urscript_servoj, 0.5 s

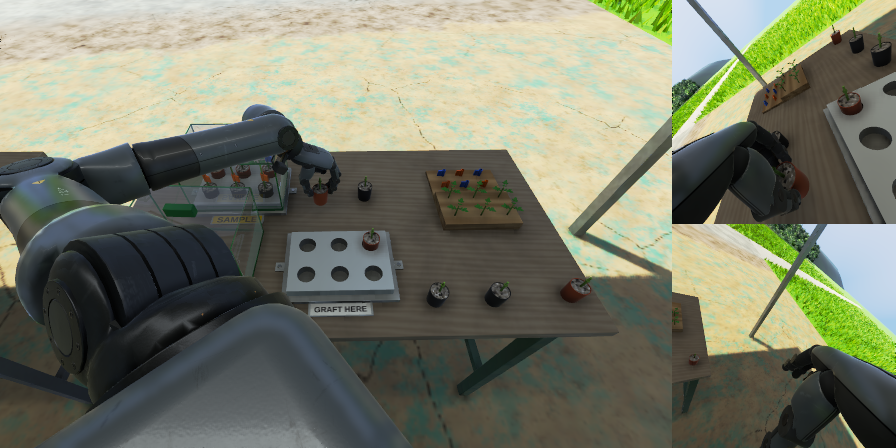R joints 59 93 -17 118 92 -92 44, 514 -303 1319, 0 0 -100, 100 0 0, 96, tips 17 -13 122, 29 106 123, 6 107 125, -18 107 121. L joints -36 71 23 111 86 -47 -21, 416 524 914, 0 0 -100, -95 31 0, 32, tips 17 -21 123, 26 -70 125, 6 -70 124, -13 -42 57. Torso joints 696. Base. Head 52 50. Camera 98 61 1447, 40 50 -77, 78 -62 0
servoj([1.0326, 1.6189, -0.3043, 2.0621, 1.5973, -1.6143, 0.7656]) # right
rq_move(0) # right
set_thumb([0.017, -0.013, 0.122]) # right
set_index([0.029, 0.106, 0.123]) # right
set_middle([0.006, 0.107, 0.125]) # right
set_ring([-0.018, 0.107, 0.121]) # right
servoj([-0.6369, 1.2374, 0.3948, 1.9329, 1.5035, -0.8275, -0.3743]) # left
rq_move(169) # left
set_thumb([0.017, -0.021, 0.123]) # left
set_index([0.026, -0.070, 0.125]) # left
set_middle([0.006, -0.070, 0.124]) # left
set_ring([-0.013, -0.042, 0.057]) # left
set_torso([0.696])
set_base([0.000, 0.000, 0.0000])
set_head([0.8994, 0.8730])

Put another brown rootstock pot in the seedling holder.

servoj([1.0347, 1.6171, -0.3055, 2.0614, 1.5956, -1.6153, 0.7658]) # right
servoj([-0.8848, 1.0650, 0.5963, 2.1974, 1.6168, -0.9682, -0.6792]) # left
rq_move(209) # left
set_thumb([0.018, -0.032, 0.121]) # left
set_index([0.026, -0.065, 0.124]) # left
set_middle([0.006, -0.063, 0.123]) # left
set_base([0.000, 0.000, -0.0002])
